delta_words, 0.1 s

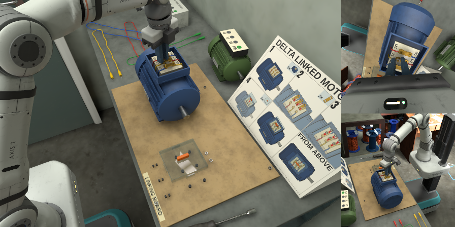R -51 512 639, -1 100 1, 67 0 74, 14. Base. Camera 754, -4 78 62, 100 5 0

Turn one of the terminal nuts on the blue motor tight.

R right 0 ccw 28 tipright 1 B500500500
